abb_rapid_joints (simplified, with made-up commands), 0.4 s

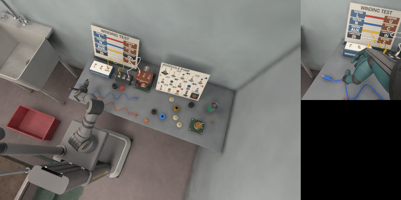R joints 21 52 56 123 36 -42 -14, 476 262 110, 16 57 -81, 97 -24 2, 15, tips 14 20 90, 14 58 91, 5 37 62. Torso joints 595. Base. Camera 127 -429 1416, 30 9 -95, 34 -94 2
MoveAbsJ [21.2,52.5,56.3,123.0,36.2,-42.1,-14.2], v10, fine, tool0;
g_MoveTo 14.6;
Set_thumb [14.2,20.3,90.3];
Set_index [14.3,58.1,91.5];
Set_middle [5.2,36.9,61.9];
Set_torso [595.4];
Set_base [0.0,0.0,0.0];

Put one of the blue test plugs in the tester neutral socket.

MoveAbsJ [10.2,67.5,50.4,112.7,29.0,-45.6,-14.9], v200, fine, tool0;
g_MoveTo 14.4;
Set_thumb [14.1,20.3,90.3];
Set_index [14.3,58.3,91.9];
Set_middle [5.2,36.9,62.0];
Set_base [0.0,-0.1,0.0];
